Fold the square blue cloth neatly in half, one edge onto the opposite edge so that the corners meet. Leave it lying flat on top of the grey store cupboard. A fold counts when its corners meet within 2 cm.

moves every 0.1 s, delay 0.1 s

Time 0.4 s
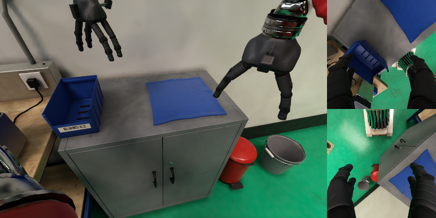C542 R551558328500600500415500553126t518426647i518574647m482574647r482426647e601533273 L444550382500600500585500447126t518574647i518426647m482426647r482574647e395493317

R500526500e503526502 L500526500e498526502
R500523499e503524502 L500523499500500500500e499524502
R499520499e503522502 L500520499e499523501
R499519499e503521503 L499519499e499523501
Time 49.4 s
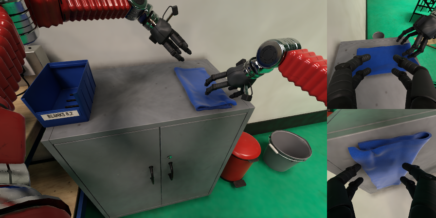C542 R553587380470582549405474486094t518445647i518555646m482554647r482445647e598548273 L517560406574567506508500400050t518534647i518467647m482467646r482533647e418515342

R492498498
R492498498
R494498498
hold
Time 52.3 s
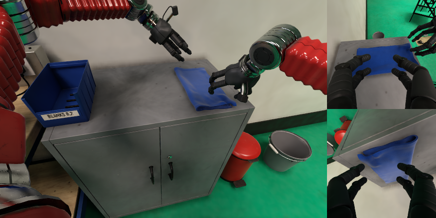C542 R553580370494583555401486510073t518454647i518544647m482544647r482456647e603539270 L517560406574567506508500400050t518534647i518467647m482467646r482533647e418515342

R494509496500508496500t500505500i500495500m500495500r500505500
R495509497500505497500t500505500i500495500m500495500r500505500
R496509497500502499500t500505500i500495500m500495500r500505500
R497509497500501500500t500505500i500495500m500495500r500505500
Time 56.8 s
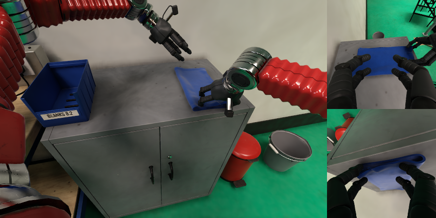C542 R547591368498583556400496503086t518449646i518551646m482545647r482455647e600542272 L517559406574567506508500400050t518534647i518467647m482467646r482533647e418515342

Rt500497501m500506500
Rt500505501i500505499
Rt500507501i500501500
Ri500497501
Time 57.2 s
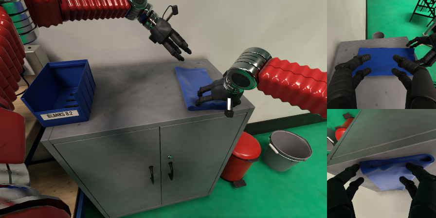C542 R547591368498583556400496503105t518442646i518563645m482552647r482447647e600542272 L517559406574567506508500400050t518534647i518467647m482467646r482533647e418515342

Rt500502500i500495501
Rt500503500i500492502m500495500r500505500
Rt500509500i500483502m500486500r500514500
Rt500514500i500475501m500478499r500522499
Rt500512500i500480500m500483499r500517499
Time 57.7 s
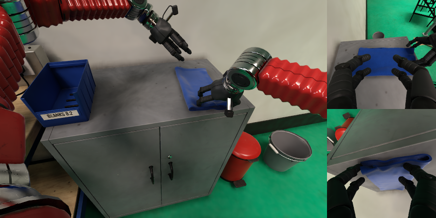C542 R547591368498583556400496503089t518450646i518555647m482548647r482452647e600542272 L517559406574567506508500400050t518534647i518467647m482467646r482533647e418515342

Ri500490500m500492499r500508499
Rt500505499i500495499m500497499r500503499
Rt500508499i500494499m500495499r500505499
Rt500506500i500495499m500497500r500503500
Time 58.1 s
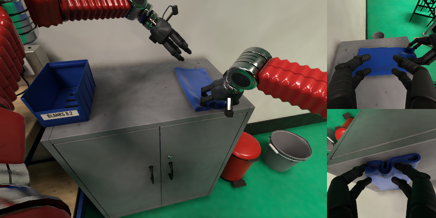C542 R546591368498583556400495503060t518462646i518538647m482532646r482468646e600542272 L517559406574567506508500400050t518534647i518467647m482467646r482533647e418515342

Ri500497500
Rt500502501m500499501r500501501
hold
R500498499500499501500
R502495498499497503500t500501500i500498500
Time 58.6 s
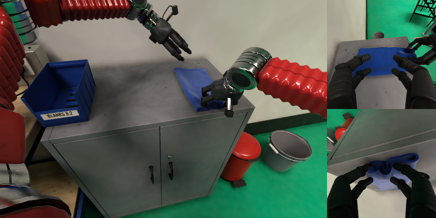C542 R547591368498583556400495503050t518469647i518535646m482529646r482471646e601542272 L517559406574567506508500400050t518534647i518467647m482467646r482533647e418515342

R504490498498494505500t500501500
R508483498498491508500
R508478499498489511500t500501500
R506476501498489512500
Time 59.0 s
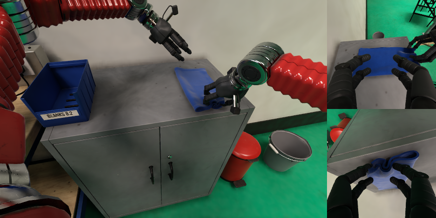C542 R548587368488584554401489495048t518470647i518533646m482528646r482472646e604542270 L517559406574567506508500400050t518534647i518467647m482467646r482533647e418515342

R501477504498490511500t500498500m500504500r500496500
R495481506499492508500t500494500i500503500m500508500r500492500
R492487505499495504500t500491500i500506500m500511500r500489500
R494494502t500489500i500510500m500512500r500488500
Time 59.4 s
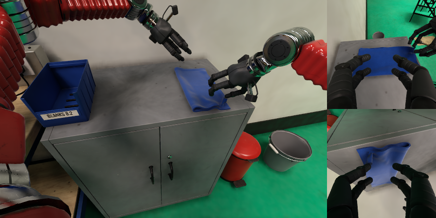C542 R548579369468582548405474482050t518468647i518533646m482531646r482468646e605543269 L517559406574567506508500400050t518534647i518467647m482467646r482533647e418515342

Rt500489500i500511500m500512500r500488500
Rt500489500i500512500m500512500r500488500
Rt500490500i500511500m500511500r500489500
R499498500t500493500
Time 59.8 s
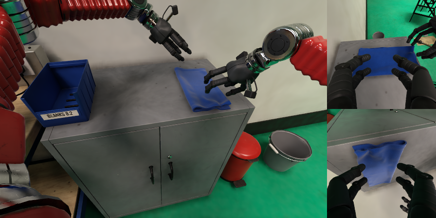C542 R547578370467582547406473481075t518454647i518545646m482545646r482454646e604543270 L517559406574567506508500400050t518534647i518467647m482467646r482533647e418515342

hold
hold
hold
R495501494 L507501505500498500500
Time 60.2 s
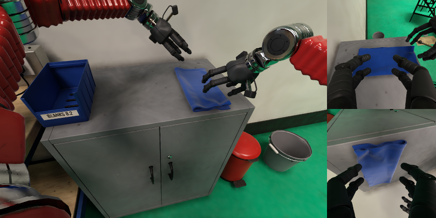C542 R547577370467582547406473481089t518447647i518552646m482552646r482447646e603542270 L517559406574567506508500400050t518534647i518467647m482467646r482533647e418515342

R490503489 L515504511500497500500
R490507489 L521511514500496500500
R494510493e503503497 L522517515500495500500
R497512496 L521524515500495500500
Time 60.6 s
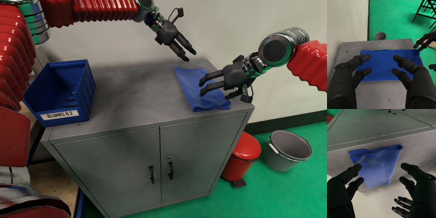C542 R544580367467582547406473481089t518447647i518552646m482552646r482447646e605544269 L524563411574567509513500401050t518534647i518467647m482467646r482533647e424515344

R501512499 L519527514501495500500
R503512500 L517531512501495500500
R504509500 L514530511500495500500
R504505500 L511529508500496500500
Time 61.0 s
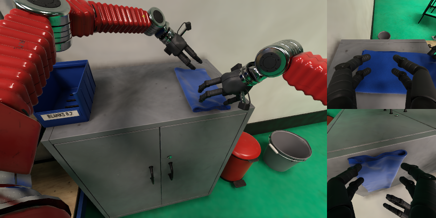C542 R544586366467582547406472481089t518447647i518552646m482552646r482447646e605546268 L532576417573567514519500402050t518534647i518467647m482467646r482533647e434520348

R504502500 L508526506501496500500e515506503
R504500500 L505524504501495500500e513501502
R504498500 L504517503501495500500e511498501
R503493500 L503513501500495500500e507500501
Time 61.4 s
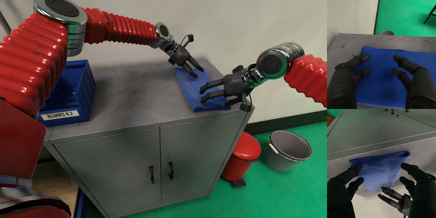C542 R546587367467582547406473481088t518448647i518552646m482552646r482447646e606547268 L535587420572567519526500403050t518534647i518467647m482467646r482533647e440523349

R502488500t500498499 L502507501500496499500e504499500
R502482500 L499503501
R504478502t500499500 L498501504500499500500
R506476505 L498499508m500500501r500499500e507499499
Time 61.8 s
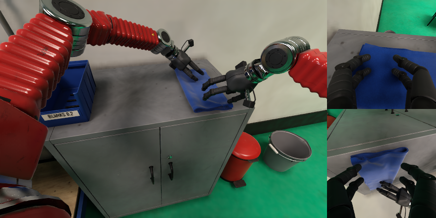C542 R547584367467582547406473481090t518447646i518552646m482552646r482447646e606546268 L536590421571566522530500405050t518534647i518467647m482467646r482533647e442524350

R506479506 L498499509r500499500e511500501
R507480508t500501500 L498499511e512499499
R507482509 L497499511e514499500
R506488507 L498499508e511500500
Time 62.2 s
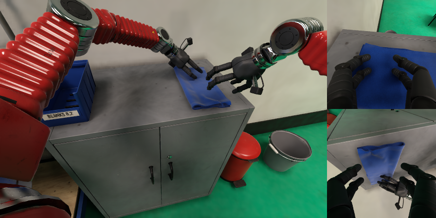C542 R550574370466582547406472481090t518447646i518552646m482552646r482447646e605541269 L535590425571567522530500405050t518534647i518467647m482468647r482534647e446524350

R504492505 L499498505e507499499
L499496502m500499500r500498500e504499500
R500498501 L498491501m500498500e498499500
L496481498e493492499
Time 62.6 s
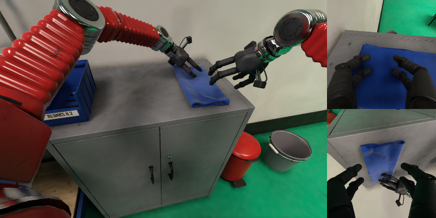C542 R552571372466582547406473481089t518447646i518552646m482552646r482447646e603539270 L534589427571567522530500405050t518534647i518467647m482468647r482533647e449522349

L494470495m500499500r500500501e489482496
L489461488r500501500e481472492
L484456483m500501500
L477457479e466468486
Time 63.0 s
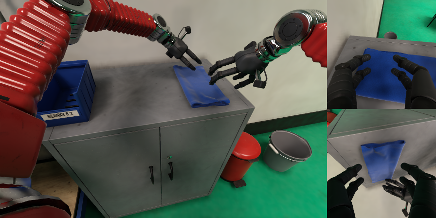C542 R552571372466582547406472481089t518447646i518552646m482552646r482447646e603539270 L531577424571567523530500405050t518534647i518467647m482466647r482533647e444516348

L474460476e461473484
L474467475
R499498499 L477475478
L482483483
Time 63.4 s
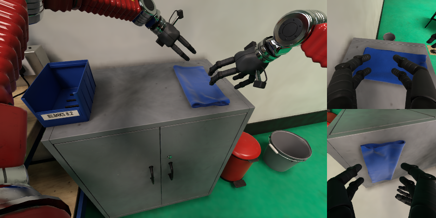C542 R552571372467582547406473481089t518447646i518552646m482552646r482447646e603539270 L521563415571566523531500405050t518534647i518467647m482467647r482533647e429504341

L488490488
L493495493
hold
hold
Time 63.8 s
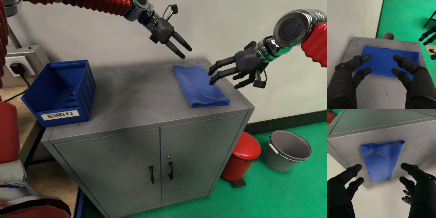C542 R552571372467582547406473481089t518447646i518552646m482552646r482447646e603539270 L517559411571567523530500405050t518534647i518467647m482467647r482533647e422500337

hold
R501491492
R503483485
R504474477
R505470473e518485484
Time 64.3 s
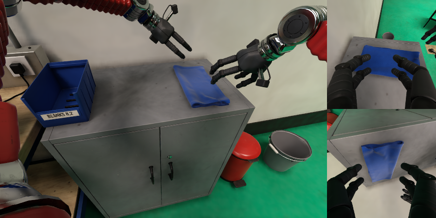C542 R553568370467582547406473481089t518447646i518552646m482552646r482447646e605538269 L517559411571567522530500405050t518534647i518467647m482467647r482533647e422500337

R504470474e517484483
R503476479
R501486488
hold
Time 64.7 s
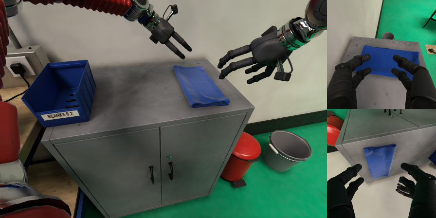C542 R555558360467582547406473481089t518447646i518552646m482552646r482447646e612533263 L517559411571567522530500405050t518534647i518467647m482467647r482533647e422500337

hold
hold
hold
hold
